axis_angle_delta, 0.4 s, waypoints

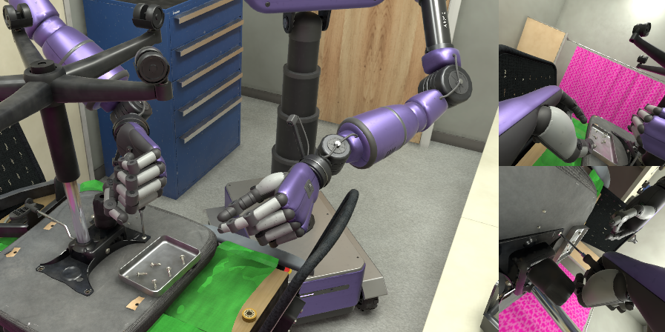R 620 -708 897, 72 -69 -5, 67 71 -20, 0, tips 61 114 179, 37 73 111, 9 70 112, -17 66 102, -38 65 96. L 657 -433 830, -8 -91 -41, -97 17 -19, 25, tips 26 -46 217, 36 -118 220, 3 -76 130, -18 -71 115, -37 -69 104. Camera 1647 -705 1605, -81 26 -52, 29 96 2

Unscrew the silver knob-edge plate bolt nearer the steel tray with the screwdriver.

right position: 0.0 -0.1 0.3; rotation: -0.93 -0.36 -0.07 2.2; thumb: -0.1 0.1 -0.1; index: -0.1 0.0 0.0; middle: 0.1 0.1 -0.1; ring: 0.0 0.0 0.0; little: 0.1 0.1 -0.1
left position: 0.0 0.0 0.0; gripper: 2.5; thumb: 0.0 0.0 0.0; index: -0.1 0.0 0.0; middle: -0.1 0.0 0.1; ring: 0.0 0.0 0.0; little: 0.0 0.0 0.0
